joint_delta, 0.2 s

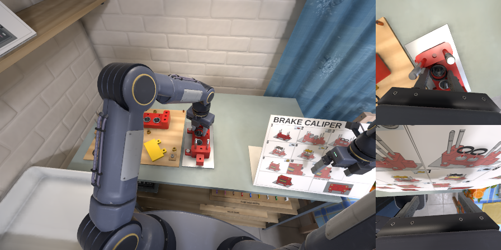R joints -23 20 -62 102 1 56 -42, 382 -419 962, 0 0 -100, 12 -99 0, 100. L joints -23 48 -6 84 -18 56 8, 519 59 892, 0 0 -100, -37 -93 0, 46. Torso joints 493. Base. Head 12 50. Camera 48 14 1502, 62 13 -77, 20 -98 0

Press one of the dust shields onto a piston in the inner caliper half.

L494471490571481399519490 B500500500
